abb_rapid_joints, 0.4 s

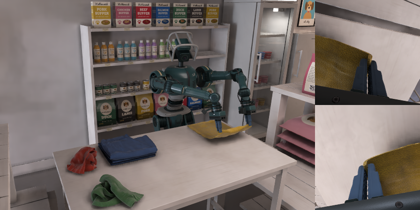R joints 100 12 -108 55 -87 68 -46, 661 -90 1008, 33 0 -94, -94 0 -33, 4. L joints 105 17 -118 59 -79 64 -50, 664 151 1010, 33 2 -94, 94 0 33, 4. Torso joints 415. Base. Camera 1912 -1158 1723, -84 43 -33, 45 89 1
T_ROB_R: MoveAbsJ [99.7,11.6,-107.6,55.1,-86.5,68.4,-45.7], vmax, fine, tool0;
T_ROB_R: g_MoveTo 4.3;
T_ROB_L: MoveAbsJ [104.8,17.3,-117.7,58.9,-79.1,63.5,-49.8], vmax, fine, tool0;
T_ROB_L: g_MoveTo 4.4;
Set_torso [414.9];
Set_base [0.0,0.0,0.0];

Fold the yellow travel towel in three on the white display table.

T_ROB_R: MoveAbsJ [99.5,11.5,-108.0,55.1,-88.3,66.0,-44.9], vmax, fine, tool0;
T_ROB_R: g_MoveTo 0.0;
T_ROB_L: MoveAbsJ [104.7,17.5,-118.1,59.3,-81.0,60.8,-48.5], vmax, fine, tool0;
T_ROB_L: g_MoveTo 0.0;
Set_base [0.0,-0.1,0.0];
